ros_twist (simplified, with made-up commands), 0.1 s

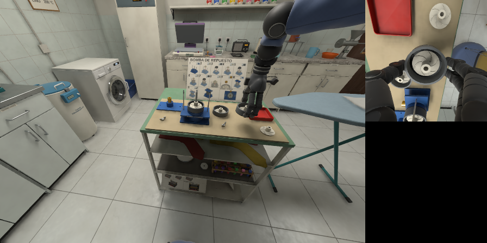R 701 -265 122, 0 0 -100, -100 4 0, 88, tips 0 -58 177, 15 53 178, -15 52 178. Base. Camera 140 3 464, 77 9 -63, 11 -99 -1

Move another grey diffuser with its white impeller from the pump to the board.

twist: {linear: {x: 0.001, y: 0.005, z: -0.164}, angular: {x: 0.00, y: 0.00, z: 0.00}}
gripper: {position: 0.073}
thumb: {thumb_x: 0.000, thumb_y: 0.000, thumb_z: 0.000}
index: {index_x: 0.000, index_y: 0.000, index_z: 0.000}
middle: {middle_x: 0.000, middle_y: 0.000, middle_z: 0.000}
cmd_vel: {linear: {x: 0.000, y: 0.000}, angular: {z: 0.00}}
